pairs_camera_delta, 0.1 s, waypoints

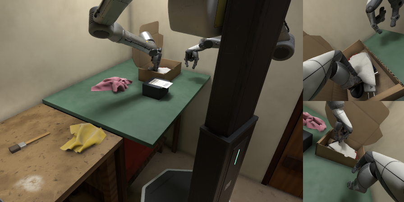R 245 -222 1275, -3 87 50, -68 -38 63, 17, tips 15 28 134, 17 74 136, 7 47 80, -11 43 71. L 33 -213 1309, 0 84 54, -46 48 -75, 0, tips 16 -37 134, 19 -53 135, 7 -48 68, -11 -47 60. Base. Camera 1350, 3 -87 -50

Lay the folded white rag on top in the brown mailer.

R: position x=+0 y=-1 z=+0 rotation rx=-0.3 ry=-0.7 rz=-0.2 grip=-1 thumb thumb_x=-1 thumb_y=-1 thumb_z=+0 index index_x=+0 index_y=+0 index_z=+0 middle middle_x=+0 middle_y=+0 middle_z=+0 ring ring_x=+0 ring_y=+0 ring_z=+0 | L: position x=-7 y=+12 z=-6 rotation rx=-0.6 ry=-0.1 rz=+0.2 thumb thumb_x=+3 thumb_y=-29 thumb_z=-12 index index_x=+5 index_y=+28 index_z=-15 middle middle_x=+0 middle_y=+1 middle_z=+1 ring ring_x=+0 ring_y=+1 ring_z=+0
